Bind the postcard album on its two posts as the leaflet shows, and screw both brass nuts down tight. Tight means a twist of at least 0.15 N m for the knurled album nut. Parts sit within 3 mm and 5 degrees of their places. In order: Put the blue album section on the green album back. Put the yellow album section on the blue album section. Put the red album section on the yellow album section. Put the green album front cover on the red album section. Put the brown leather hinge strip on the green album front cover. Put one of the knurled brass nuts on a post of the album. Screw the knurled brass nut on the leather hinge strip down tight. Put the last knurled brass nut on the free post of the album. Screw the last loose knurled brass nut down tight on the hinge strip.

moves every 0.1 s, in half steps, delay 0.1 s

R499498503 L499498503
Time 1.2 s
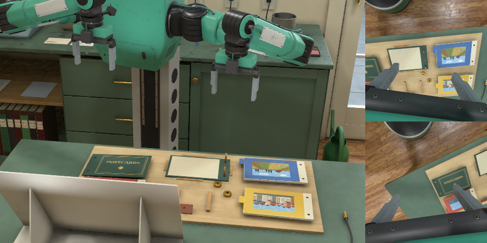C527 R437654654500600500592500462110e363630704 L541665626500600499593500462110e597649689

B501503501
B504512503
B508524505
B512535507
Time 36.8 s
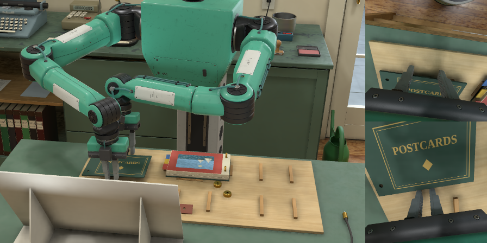C527 R453721599506600500599494486015e389657670 L457721636503598480599494486050e543666617

R503498512 L500498491
L500498491
R504500509502500499500
hold
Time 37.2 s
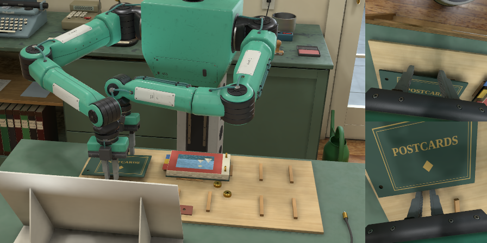C527 R453722600506600499599494486015e388657670 L457721635503598481599494486050e543666617

hold
R504484509503500503500 L501482493497498503500e507486495
R504466509504502505500 L505464491498502505500
R507454510504514505500 L520452491499514507500
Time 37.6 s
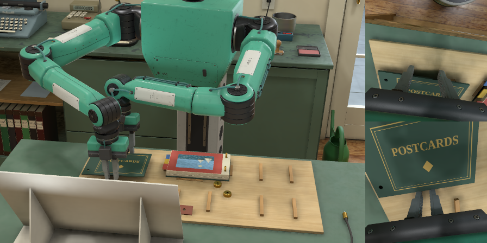C527 R453720600505600499599494485015e388657670 L456720635503598482599495486050e543665616

R510450513504528505500 L539450490500526509500
R512462517504538505500 L553460486499540507500
R512476519503548503500e503480497 L564474481498548505500
R514488522503550501500e503488497 L565486478499550503500
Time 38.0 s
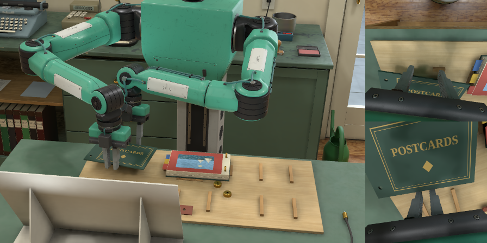C527 R453711601501600499594499466015e389651669 L464710634494598483594500466050e554661613

R517494525503550501500 L564492477498550501500
R519498529504552498500 L559496475496550502500e582486497
R522498530504552498500 L558496473496552502500
R525498533504550498500 L555496472498552501500
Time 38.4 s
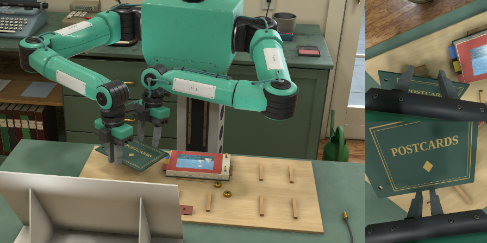C527 R455710604500600499574499432015e388650670 L478709631487598487574501433050e574659611

R528500534501550497500 L553496471498550501500
R530500533501552497500 L547496469497550503500
R532498534503552497500 L543496468497550503500
R537498536503550497500 L541496469498550501500
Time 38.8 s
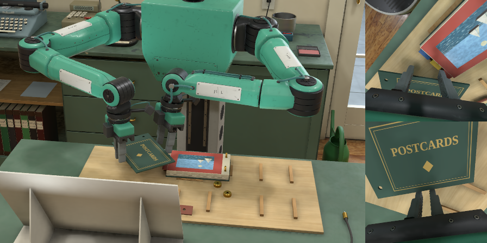C527 R459710610500600499541499409015e388650670 L490709625483598494542501409050e591657613

R538498538501550497500 L537496469498550501500
R542496536501550497500 L534496468497550503500
R546496535501550497500 L530498469497550503500e538496512
R550498535501552497500 L529498470499552503500e526492509
